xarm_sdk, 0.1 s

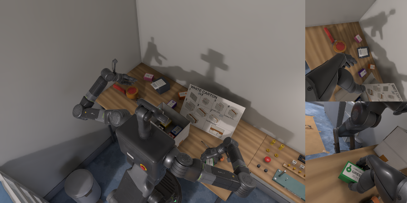R 285 -285 837, -15 -12 -98, -60 80 0, 50, tips 16 14 124, 21 78 126, 4 78 125, -13 78 122, -27 90 109. L 336 431 1134, 59 -73 -36, -37 -64 68, 76, tips 15 -1 124, 21 -92 125, 4 -92 125, -12 -93 122, -27 -94 107. Base. Camera -384 -428 2273, 45 43 -78, 66 -75 -3
right.set_servo_cartesian([285.2, -284.5, 837.0, 179.9, -11.1, -142.8])
right.set_gripper_position(439)
right.move_thumb(16.0, 13.8, 124.4)
right.move_index(20.9, 78.3, 125.6)
right.move_middle(3.5, 78.3, 125.4)
right.move_ring(-12.8, 77.9, 121.8)
right.move_little(-27.4, 90.0, 108.9)
left.set_servo_cartesian([336.4, 430.8, 1133.8, 117.9, -39.9, 20.2])
left.set_gripper_position(671)
left.move_thumb(15.2, -1.3, 124.4)
left.move_index(21.3, -92.1, 125.0)
left.move_middle(3.8, -92.0, 125.4)
left.move_ring(-12.4, -92.6, 121.8)
left.move_little(-27.4, -94.2, 107.3)
base.move(0.0, 0.0, 0.0)

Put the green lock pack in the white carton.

right.set_servo_cartesian([282.0, -256.0, 904.5, 180.4, -10.0, -144.9])
right.set_gripper_position(306)
right.move_thumb(16.4, 31.2, 121.6)
right.move_index(20.8, 68.5, 124.4)
right.move_middle(3.7, 72.5, 124.4)
right.move_ring(-12.6, 75.5, 121.7)
right.move_little(-27.3, 90.1, 109.0)
left.set_servo_cartesian([336.5, 430.6, 1134.1, 117.9, -39.9, 20.2])
left.set_gripper_position(670)
left.move_thumb(15.2, -1.2, 124.4)
left.move_index(21.3, -92.2, 125.0)
left.move_middle(3.9, -91.4, 125.4)
left.move_ring(-12.4, -92.8, 121.8)
left.move_little(-27.3, -94.3, 107.5)
base.move(-0.1, -0.1, 0.0)
